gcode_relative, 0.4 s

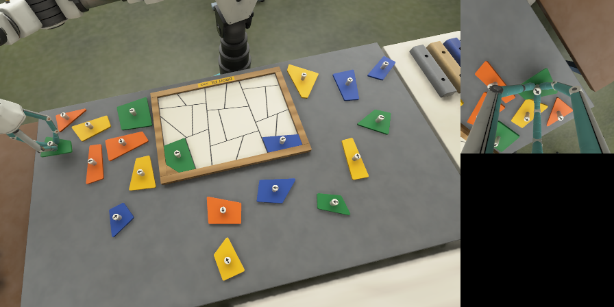R 309 -744 56, 0 0 -100, -98 -20 0, 10, tips 0 -12 199, 10 6 199, -10 6 199. Base. Camera 814 -352 700, -36 12 -92, 41 91 -4

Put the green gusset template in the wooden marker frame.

G91 G1 X3.5 Y12.4 Z7.3 A0.1 B0.1 C2.0 S0.0
